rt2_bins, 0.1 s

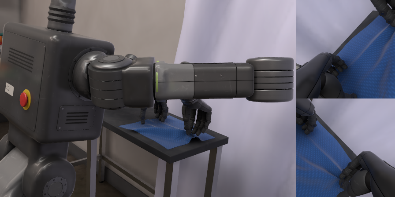R 449 -121 35, 0 0 -100, 98 20 0, 0, tips 16 37 123, 21 50 125, 5 49 124, -12 47 122, -28 49 109. L 450 60 15, 1 3 -100, -98 22 -1, 64, tips 15 -7 125, 21 -86 126, 4 -86 125, -13 -81 122, -27 -83 109. Base. Camera -380 -809 445, 65 71 -28, 75 -66 7

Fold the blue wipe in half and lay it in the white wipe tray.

0 128 128 128 128 128 128 255 128 128 128 128 128 128 128 128 128 128 128 128 128 128 128 128 128 129 128 128 128 120 129 120 128 128 133 128 128 131 128 128 128 128 128 128 128 128 128 128
